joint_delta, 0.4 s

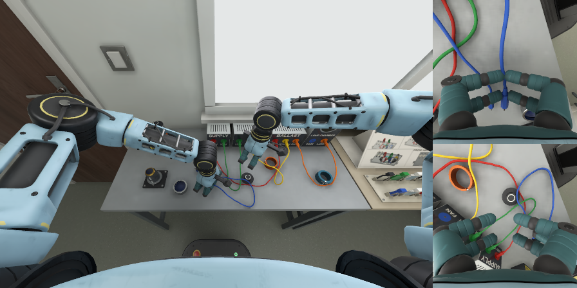R joints 106 41 -115 114 96 -72 -74, 420 -136 125, -1 0 -100, -80 60 1, 23, tips 18 -19 109, 19 20 109, -19 20 109, -19 -20 109. L joints 93 18 -120 109 83 -62 60, 362 28 20, 0 0 -100, -85 53 -1, 0, tips 19 7 106, 19 -8 106, -19 -11 107, -19 11 106. Torso joints 679. Base. Head 0 52. Camera 129 -2 592, 61 0 -79, 0 -100 0

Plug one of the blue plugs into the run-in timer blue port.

R469297542393528510590501t500500500i500500500m500501500r500500500 L624728461694519473432501t500488490i500519482m500519482r500480482 B500500500 E499500
